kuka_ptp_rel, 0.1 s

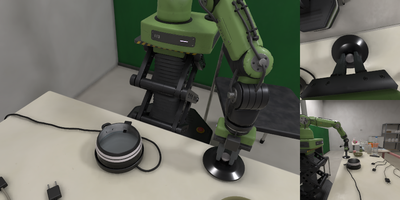R joints -35 84 18 64 21 30 26, 388 322 618, 0 0 -100, 0 100 0, 25. Torso joints 162. Camera 838 277 1116, -73 -33 -60, -42 91 2

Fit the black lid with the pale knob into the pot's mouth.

PTP_REL {A1 0.78, A2 -1.44, A3 0.12, A4 1.95, A5 -0.03, A6 -0.42, A7 -0.14}
GRIP(0.0)
